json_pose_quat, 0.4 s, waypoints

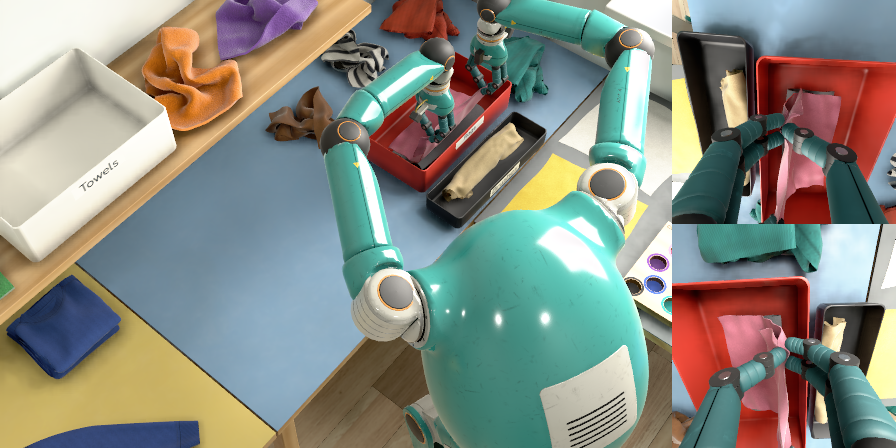R 583 -313 120, -2 0 -100, -93 -36 2, 0, tips 0 -6 143, 12 9 145, -12 7 145. L 515 -131 126, -1 -1 -100, 93 36 -2, 0, tips 0 7 144, 12 -8 146, -12 -6 146. Base. Camera -539 610 1614, 52 -24 -82, -47 -88 -4
{"right": {"position": [0.583, -0.313, 0.120], "rotation": [0.007, 0.825, -0.565, -0.009], "gripper": 0.000, "thumb": [0.000, -0.006, 0.143], "index": [0.012, 0.009, 0.145], "middle": [-0.012, 0.007, 0.145]}, "left": {"position": [0.515, -0.131, 0.126], "rotation": [0.003, -0.565, -0.825, 0.009], "gripper": 0.000, "thumb": [0.000, 0.007, 0.144], "index": [0.012, -0.008, 0.146], "middle": [-0.012, -0.006, 0.146]}, "base": [0.000, 0.000, 0.000]}

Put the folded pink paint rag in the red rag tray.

{"right": {"position": [0.575, -0.316, 0.113], "rotation": [0.012, 0.825, -0.565, -0.009], "thumb": [0.000, -0.001, 0.140], "index": [0.012, 0.005, 0.143], "middle": [-0.012, 0.003, 0.143]}, "left": {"position": [0.507, -0.133, 0.119], "rotation": [0.004, -0.564, -0.826, 0.013], "thumb": [0.000, -0.001, 0.141], "index": [0.012, -0.001, 0.143], "middle": [-0.012, 0.000, 0.143]}}
